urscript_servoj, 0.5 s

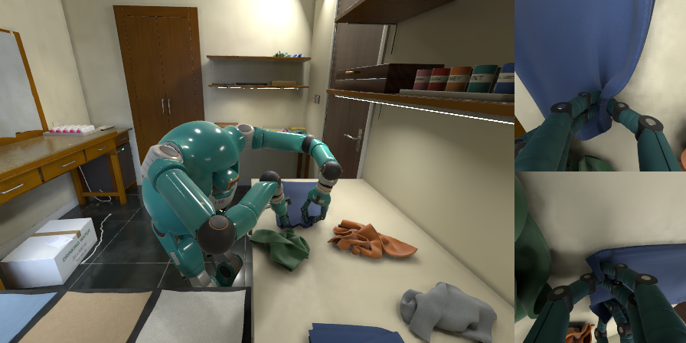R joints 88 40 -66 121 -116 74 153, 393 62 821, 12 42 -90, -59 76 27, 0, tips 0 -4 145, 12 8 145, -12 5 147. L joints 96 54 -71 95 98 -93 -116, 466 139 822, -27 0 -96, 96 4 -27, 4, tips 0 16 146, 12 -4 148, -12 -7 147. Torso joints 402. Base. Camera 691 -694 1347, -46 81 -36, 86 50 1
servoj([1.5409, 0.7013, -1.1462, 2.1187, -2.0239, 1.2897, 2.6703]) # right
rq_move(255) # right
set_thumb([0.000, -0.004, 0.145]) # right
set_index([0.012, 0.008, 0.145]) # right
set_middle([-0.012, 0.005, 0.147]) # right
servoj([1.6839, 0.9454, -1.2327, 1.6625, 1.7183, -1.6300, -2.0206]) # left
rq_move(247) # left
set_thumb([0.000, 0.016, 0.146]) # left
set_index([0.012, -0.004, 0.148]) # left
set_middle([-0.012, -0.007, 0.147]) # left
set_torso([0.402])
set_base([0.000, 0.000, 0.0000])

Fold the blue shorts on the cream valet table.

servoj([1.5482, 0.7048, -1.1385, 2.1229, -2.0133, 1.2979, 2.6703]) # right
set_thumb([0.000, 0.024, 0.126]) # right
set_index([0.012, -0.010, 0.135]) # right
set_middle([-0.012, -0.020, 0.133]) # right
servoj([1.6931, 0.9439, -1.2275, 1.6526, 1.7265, -1.6421, -2.0255]) # left
rq_move(255) # left
set_thumb([0.000, -0.017, 0.128]) # left
set_index([0.012, 0.022, 0.133]) # left
set_middle([-0.012, 0.018, 0.134]) # left
set_base([0.000, 0.000, -0.0002])
